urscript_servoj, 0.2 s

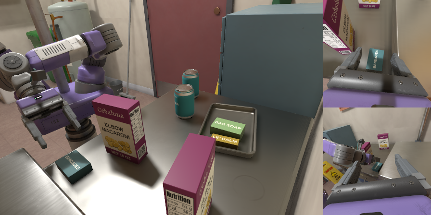R joints 33 -6 -20 120 69 77 52, 373 -339 273, 78 61 -18, 62 -79 0, 94. L joints -11 71 62 89 64 -90 98, 530 -156 118, 73 9 -67, 12 -99 0, 81. Torso joints 95. Camera 1036 -208 413, -68 54 -50, 65 75 -9
servoj([0.5702, -0.1021, -0.3486, 2.0929, 1.2123, 1.3384, 0.9055]) # right
rq_move(0) # right
servoj([-0.1846, 1.2412, 1.0743, 1.5455, 1.1212, -1.5762, 1.7168]) # left
rq_move(36) # left
set_torso([0.095])

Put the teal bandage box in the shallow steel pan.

servoj([0.5700, -0.1026, -0.3483, 2.0938, 1.2124, 1.3380, 0.9050]) # right
servoj([-0.1703, 1.2858, 1.0384, 1.5530, 1.0835, -1.5340, 1.7509]) # left
